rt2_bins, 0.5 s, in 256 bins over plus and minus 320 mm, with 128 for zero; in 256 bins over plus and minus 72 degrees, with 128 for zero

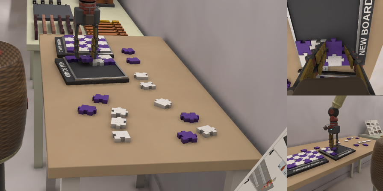R 448 225 63, 0 0 -100, -100 -3 0, 51. Base. Camera 59 -1533 659, 32 86 -39, 95 -31 9

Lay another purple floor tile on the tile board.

0 127 128 125 128 128 127 165 128 128 128
